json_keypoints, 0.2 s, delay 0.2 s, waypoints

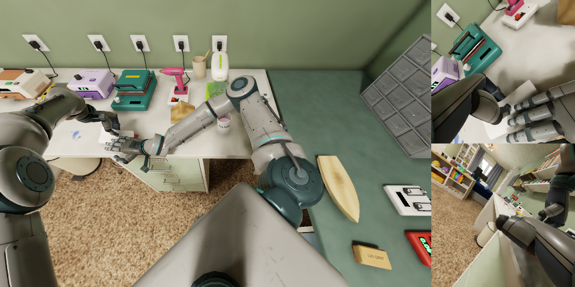R 570 40 732, 31 29 -91, 77 49 42, 45, tips 50 84 73, 27 139 94, 4 150 97, -18 141 93, -39 121 81. L 672 24 798, -16 20 -97, -71 66 26, 0, tips 18 -42 122, 21 -55 121, 4 -58 123, -12 -72 120, -28 -73 108. Camera 101 -46 1307, 40 -36 -85, -67 -74 0
{"right": {"points": [533.3, 5.1, 841.1, 545.3, 23.9, 718.8, 595.2, 55.5, 745.8], "thumb": [49.7, 84.4, 72.6], "index": [26.5, 138.6, 94.3], "middle": [4.4, 149.9, 97.1], "ring": [-18.0, 141.1, 93.1], "little": [-38.5, 120.6, 81.0]}, "left": {"points": [691.5, -0.1, 914.2, 664.9, 30.8, 800.9, 679.0, 17.6, 795.7], "thumb": [17.6, -41.9, 121.5], "index": [21.5, -55.3, 121.2], "middle": [4.2, -57.7, 123.2], "ring": [-12.4, -72.0, 119.9], "little": [-27.7, -73.3, 107.6]}}

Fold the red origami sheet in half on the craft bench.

{"right": {"points": [533.3, 5.9, 841.1, 545.9, 23.9, 718.7, 595.8, 55.5, 745.7], "thumb": [49.8, 84.3, 72.5], "index": [26.8, 138.4, 94.1], "middle": [4.4, 150.2, 97.5], "ring": [-17.2, 141.1, 93.3], "little": [-38.6, 120.7, 80.9]}, "left": {"points": [692.7, -0.2, 917.0, 654.8, 40.7, 807.0, 695.1, 2.2, 793.7], "thumb": [14.2, -18.6, 121.6], "index": [20.4, -74.8, 123.3], "middle": [4.2, -70.7, 123.2], "ring": [-12.5, -72.0, 118.9], "little": [-27.8, -73.6, 107.7]}}
